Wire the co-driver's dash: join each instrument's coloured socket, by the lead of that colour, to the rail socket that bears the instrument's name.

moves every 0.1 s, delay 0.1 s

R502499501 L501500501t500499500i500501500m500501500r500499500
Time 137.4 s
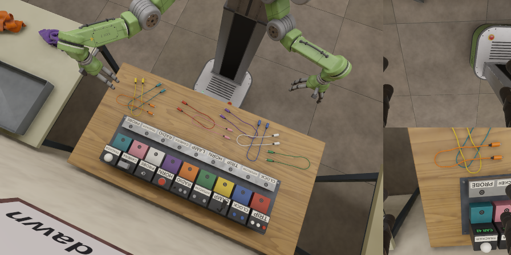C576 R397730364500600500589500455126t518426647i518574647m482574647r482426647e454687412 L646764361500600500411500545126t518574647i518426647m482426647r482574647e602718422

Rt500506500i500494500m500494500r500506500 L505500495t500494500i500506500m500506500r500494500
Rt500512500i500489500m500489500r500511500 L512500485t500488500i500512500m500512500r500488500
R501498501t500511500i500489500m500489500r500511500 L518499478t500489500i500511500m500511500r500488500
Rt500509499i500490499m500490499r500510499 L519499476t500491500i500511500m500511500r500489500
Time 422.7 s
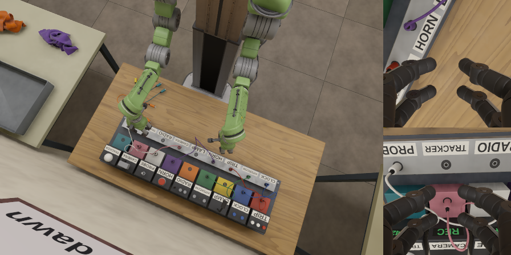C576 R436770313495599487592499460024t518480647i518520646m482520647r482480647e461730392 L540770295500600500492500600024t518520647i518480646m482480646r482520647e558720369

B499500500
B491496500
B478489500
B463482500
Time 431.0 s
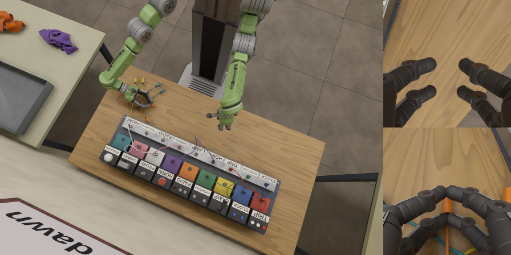C576 R438803360578553468462500407000t518493645i518506645m482506646r482495646e438731426 L539770323500600500492500600024t518520647i518480646m482480646r482520647e557719398

R501484500500500501500t500507497i500490496m500489495r500511495
R503480500502500506500t500504498i500494497m500494497r500507497
R504477500504500511500t500501500i500498499m500498499r500502499
R505477500506500515500m500498499r500502499
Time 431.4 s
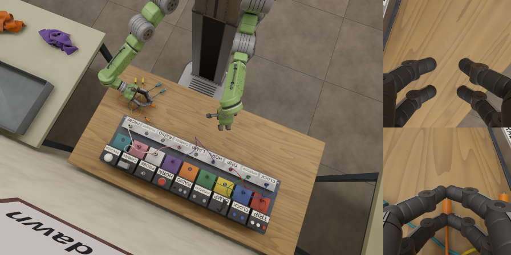C576 R439797360575558469462500408000t518494645i518506645m482506646r482495646e441728427 L539770323500600500492500600024t518520647i518480646m482480646r482520647e557718398

R504477499507500516500t500501499i500498499r500502498
R504477499507500515500t500501499i500498499m500497498
R503479499506500513500
R502486500503500508500
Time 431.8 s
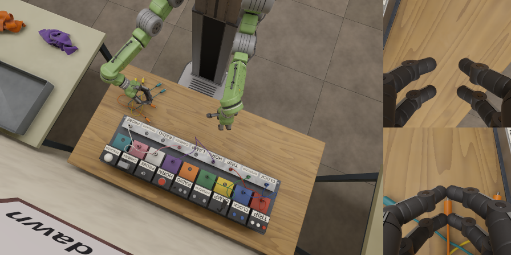C576 R440788360560576475462500408000t518493646i518506645m482506646r482493646e450724432 L539770323500600500492500600024t518520647i518480646m482480646r482520647e557718398

Rr500503499
hold
Rt500502501i500498501m500500501r500500501
hold
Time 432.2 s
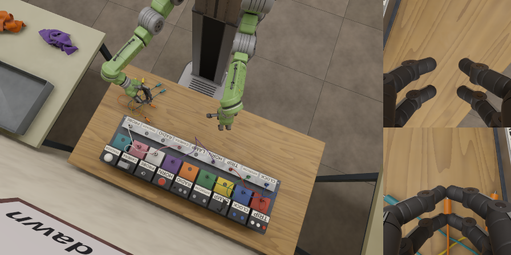C576 R440786359557579476461500408000t518493646i518506645m482506645r482493646e452723433 L539770323500600500492500600024t518520647i518480646m482480646r482520647e557718398

Rt500499500i500501500m500503500r500498500
R500506501499500497500t500504498i500495498m500496498r500504498
R499517501497499492500t500509496i500488494m500489495r500511495
R497527502494499487500t500519490i500474485m500475486r500525486
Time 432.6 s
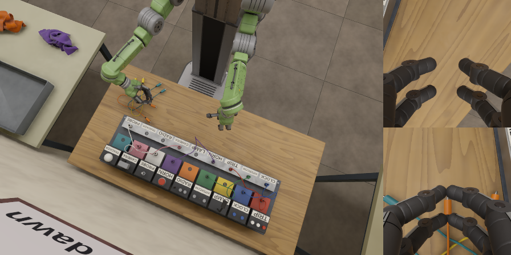C576 R440788360559577476462500408000t518493646i518506646m482507646r482493646e452723433 L539770323500600500492500600024t518520647i518480646m482480646r482520647e557718398

R496530502493500483500t500512494i500482491m500484492r500517492
R496528502493500483500t500504498i500493497m500495498r500506498
R497524502494500485500t500501499i500497498m500498499r500502499
R498516502495501490500t500500499i500499499m500500499r500500499
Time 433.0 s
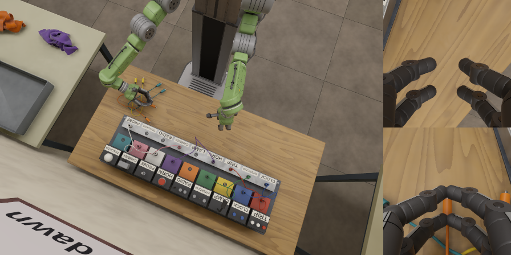C576 R439799360575559470463501407000t518494646i518506646m482506645r482494646e442727428 L539770323500600500492500600024t518520647i518480646m482480646r482520647e557718398

R500507502497501495500t500494500i500505500m500506500r500494500
Rt500488500i500513501m500513501r500487501
Rt500487501i500514501m500515502r500485501
Rm500510501r500490501
